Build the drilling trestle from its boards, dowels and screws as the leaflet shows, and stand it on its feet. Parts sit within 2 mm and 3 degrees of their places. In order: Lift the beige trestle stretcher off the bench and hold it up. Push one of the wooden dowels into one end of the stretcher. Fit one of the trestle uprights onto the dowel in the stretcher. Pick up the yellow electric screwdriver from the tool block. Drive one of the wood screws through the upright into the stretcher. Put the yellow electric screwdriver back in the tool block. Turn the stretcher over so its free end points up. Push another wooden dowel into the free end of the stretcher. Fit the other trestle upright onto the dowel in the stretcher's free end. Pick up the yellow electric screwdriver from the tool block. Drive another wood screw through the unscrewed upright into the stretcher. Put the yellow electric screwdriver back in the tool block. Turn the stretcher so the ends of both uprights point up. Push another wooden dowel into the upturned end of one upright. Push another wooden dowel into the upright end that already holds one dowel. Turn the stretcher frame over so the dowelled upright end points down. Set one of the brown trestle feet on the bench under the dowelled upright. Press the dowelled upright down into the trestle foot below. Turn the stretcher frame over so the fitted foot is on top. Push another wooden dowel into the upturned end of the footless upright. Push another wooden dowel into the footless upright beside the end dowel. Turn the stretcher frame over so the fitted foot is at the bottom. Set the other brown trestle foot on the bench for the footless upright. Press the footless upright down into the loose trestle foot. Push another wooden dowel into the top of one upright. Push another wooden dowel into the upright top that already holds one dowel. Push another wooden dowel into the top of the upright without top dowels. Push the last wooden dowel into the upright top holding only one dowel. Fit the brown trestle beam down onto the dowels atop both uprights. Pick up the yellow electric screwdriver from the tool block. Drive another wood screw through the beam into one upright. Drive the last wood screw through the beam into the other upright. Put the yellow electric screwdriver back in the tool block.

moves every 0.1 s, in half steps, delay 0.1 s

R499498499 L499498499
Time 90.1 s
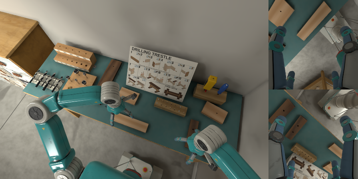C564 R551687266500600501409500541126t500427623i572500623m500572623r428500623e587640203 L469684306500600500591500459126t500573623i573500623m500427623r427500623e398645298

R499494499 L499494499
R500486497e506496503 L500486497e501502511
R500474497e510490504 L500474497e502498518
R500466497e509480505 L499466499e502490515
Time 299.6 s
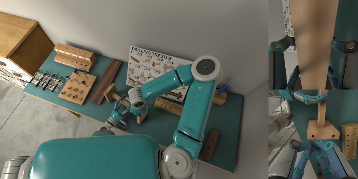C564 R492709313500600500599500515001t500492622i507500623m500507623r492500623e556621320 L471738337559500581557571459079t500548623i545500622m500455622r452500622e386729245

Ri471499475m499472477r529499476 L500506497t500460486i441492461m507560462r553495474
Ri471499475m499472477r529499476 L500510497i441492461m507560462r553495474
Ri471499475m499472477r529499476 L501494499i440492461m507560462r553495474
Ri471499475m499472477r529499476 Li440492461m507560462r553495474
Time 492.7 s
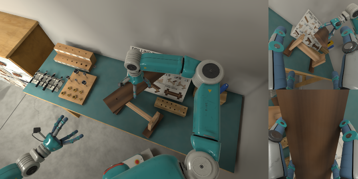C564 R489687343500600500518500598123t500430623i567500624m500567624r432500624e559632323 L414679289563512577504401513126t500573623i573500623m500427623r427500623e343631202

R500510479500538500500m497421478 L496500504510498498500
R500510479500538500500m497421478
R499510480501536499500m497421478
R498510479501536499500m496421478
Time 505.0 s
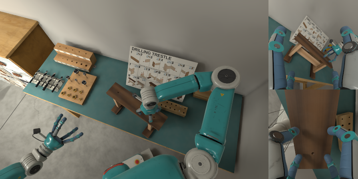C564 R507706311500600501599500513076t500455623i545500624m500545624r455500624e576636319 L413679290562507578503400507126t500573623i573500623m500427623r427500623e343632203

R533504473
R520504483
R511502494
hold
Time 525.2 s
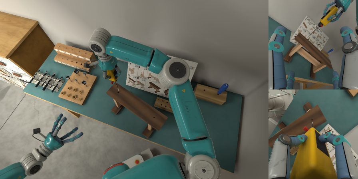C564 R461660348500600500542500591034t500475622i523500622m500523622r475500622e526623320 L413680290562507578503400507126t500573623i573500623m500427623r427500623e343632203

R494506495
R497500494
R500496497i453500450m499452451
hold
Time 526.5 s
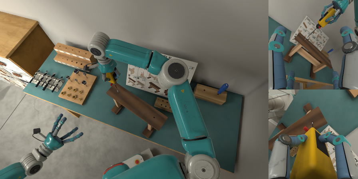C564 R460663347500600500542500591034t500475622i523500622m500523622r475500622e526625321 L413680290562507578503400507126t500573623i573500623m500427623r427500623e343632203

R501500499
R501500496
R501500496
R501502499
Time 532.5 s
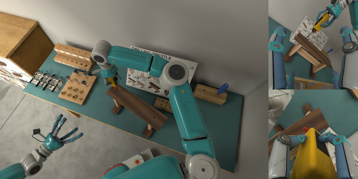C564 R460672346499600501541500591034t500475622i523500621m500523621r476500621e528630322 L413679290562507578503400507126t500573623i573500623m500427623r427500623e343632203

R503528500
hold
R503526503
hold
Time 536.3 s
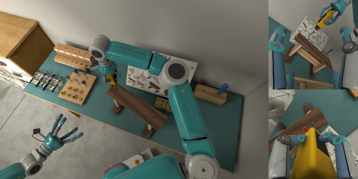C564 R460665346500600500542500591034t500475622i523500622m500523621r476500621e527625321 L413679290562507578503400507126t500573623i573500623m500427623r427500623e343632203

R568484491
R587486487
R590486487
R591482489
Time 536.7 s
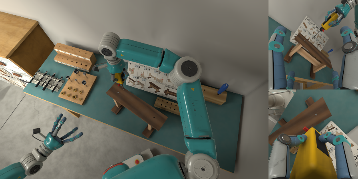C564 R475662345500600500542500591034t500475622i523500622m500523621r476500621e545625323 L413679290562507578503400507126t500573623i573500623m500427623r427500623e343632203

R596480487
R601480487
R604480487
R601488487
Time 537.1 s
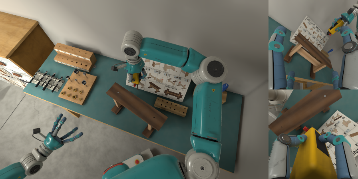C564 R496659343500600500542500591034t500475622i523500622m500523621r476500621e566624320 L413679290562507578503400507126t500573623i573500623m500427623r427500623e343632203

R597498485
R591518489
R589534489
R583550489499500499500e574508457
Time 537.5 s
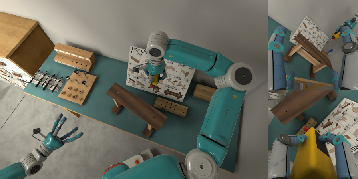C564 R515661340500600500542500591034t500475622i523500622m500523621r476500621e580625314 L413679290562507578503400507126t500573623i573500623m500427623r427500623e343632203

R577560489
R575566489
R577566489
R577564489
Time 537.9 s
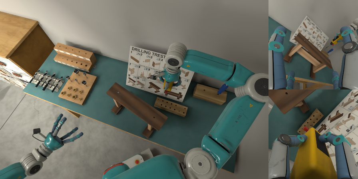C564 R534676338500600500542500591034t500475622i523500622m500523621r476500621e599627301 L413680290562507578503400507126t500573623i573500623m500427623r427500623e343632203

R577564489
R573562491
R568562491
R556556492
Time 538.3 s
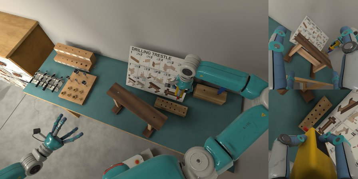C564 R551691336500600500542500591034t500475622i523500622m500523621r476500621e607627290 L413679290562507578503400507126t500573623i573500623m500427623r427500623e343632203

R542546492
R524530495
R510518498
R504506498
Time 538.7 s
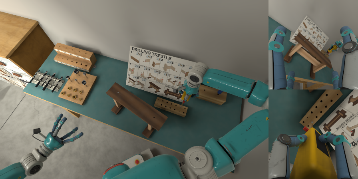C564 R558701335500600500542500591034t500475622i523500622m500523621r476500621e609627288 L413679290562507578503400507126t500573623i573500623m500427623r427500623e343632203

hold
hold
hold
R499498499
R496504499
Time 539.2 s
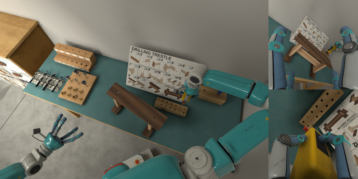C564 R559702335501600500542500591034t500475622i523500622m500523621r476500621e609627288 L413679290562507578503400507126t500573623i573500623m500427623r427500623e343632203

R494510495
R494510495
R496508496
R499506499
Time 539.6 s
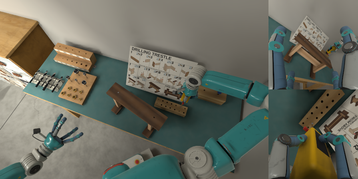C564 R558705335500600500542500591034t500475622i523500622m500523621r476500621e609629289 L413679290562507578503400507126t500573623i573500623m500427623r427500623e343632203

R501504499
R501504499
R500504497
R500504497
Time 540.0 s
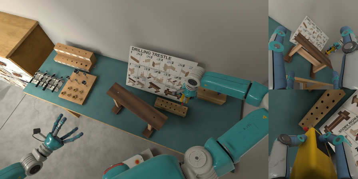C564 R558707335500600500542500591034t500475622i523500622m500523621r476500621e609629289 L413679290562507578503400507126t500573623i573500623m500427623r427500623e343632203

R501504499
hold
hold
hold
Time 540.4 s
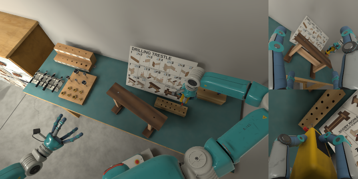C564 R558707335500600500542500591034t500475622i523500622m500523621r476500621e609629290 L413680290562507578503400507126t500573623i573500623m500427623r427500623e343632203

R500502497
hold
hold
hold
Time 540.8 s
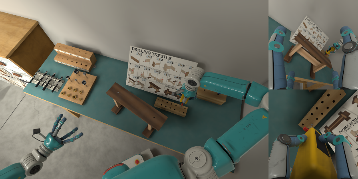C564 R557707335501600500542500591034t500475622i523500622m500523621r476500621e609629290 L413679290562507578503400507126t500573623i573500623m500427623r427500623e343632203

R501504499
hold
hold
hold
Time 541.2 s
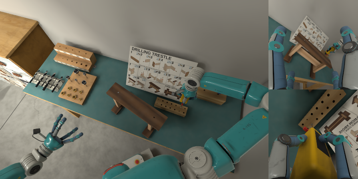C564 R557707335501600500542500591034t500475622i523500622m500523621r476500621e609629290 L413679290562507578503400507126t500573623i573500623m500427623r427500623e343632203

hold
hold
hold
hold
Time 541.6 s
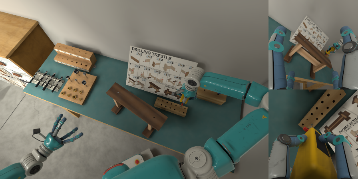C564 R557707335501600500542500591034t500475622i523500622m500523621r476500621e609629290 L413679290562507578503400507126t500573623i573500623m500427623r427500623e343632203

hold
hold
hold
hold
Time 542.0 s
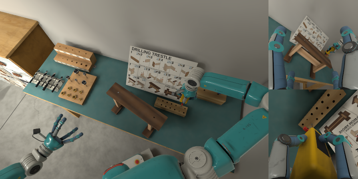C564 R557707335501600500542500591034t500475622i523500621m500523621r476500621e609629290 L413679290562507578503400507126t500573623i573500623m500427623r427500623e343632203

hold
hold
hold
hold
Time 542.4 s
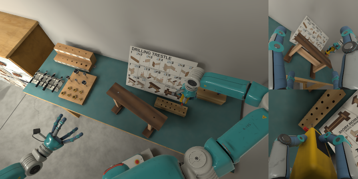C564 R557707335500600500542500591034t500475622i523500621m500523621r476500621e609629290 L413679290562507578503400507126t500573623i573500623m500427623r427500623e343632203

hold
hold
hold
R501504499499500499500
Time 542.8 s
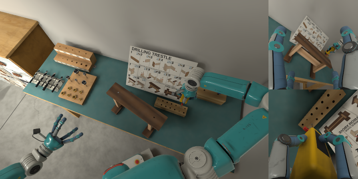C564 R557707335500600500542500591034t500475622i523500621m500523621r476500621e609629290 L413679290562507578503400507126t500573623i573500623m500427623r427500623e343632203

hold
hold
hold
hold
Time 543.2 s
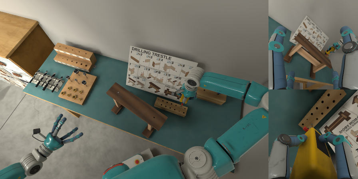C564 R557707335501600499542500591034t500475622i523500621m500523621r476500621e608630290 L413679290562507578503400507126t500573623i573500623m500427623r427500623e343632203

hold
hold
hold
hold
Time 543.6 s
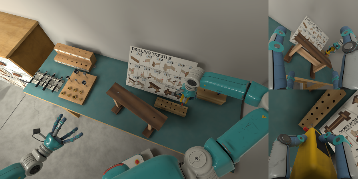C564 R557707335501600499542500591034t500475622i523500622m500523621r476500621e608630290 L413679290562507578503400507126t500573623i573500623m500427623r427500623e343632203

R501498499
R501494499
R501488499
R501482499
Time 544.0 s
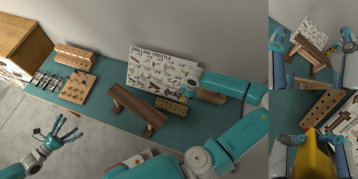C564 R558707335501600499542500591034t500475622i523500622m500523622r476500621e609629290 L413680290562507578503400507126t500573623i573500623m500427623r427500623e343632203

R501470499
R501460499
R500448500
R497438497
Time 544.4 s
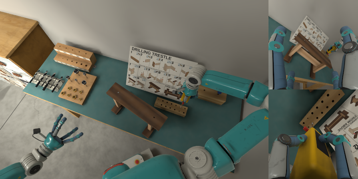C564 R558701335501600499542500591034t500475622i523500622m500523622r476500621e609627288 L413679290562507578503400507126t500573623i573500623m500427623r427500623e343632203

R487428491
R477418484
R469410480
R465404479
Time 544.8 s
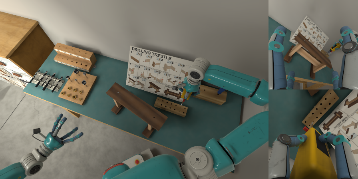C564 R555687333501600499542500591034t500475622i523500622m500523622r476500621e609625286 L413679290562507578503400507126t500573623i573500623m500427623r427500623e343632203

R459408476
R453416471
R445434466
R439450460
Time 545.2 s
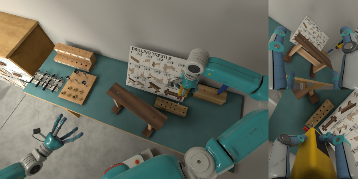C564 R546668328501600499542500591034t500475622i523500622m500523622r476500621e606623290 L413679290562507578503400507126t500573623i573500623m500427623r427500623e343632203

R436464461
R436474461501500501500e462494539
R440480462
R444480463
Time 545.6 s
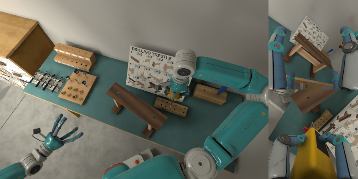C564 R530660319501600500542500591034t500475622i523500622m500523622r476500621e597622301 L413680290562507578503400507126t500573623i573500623m500427623r427500623e343632203

R442482463
R439484463
R449492467
R462500474
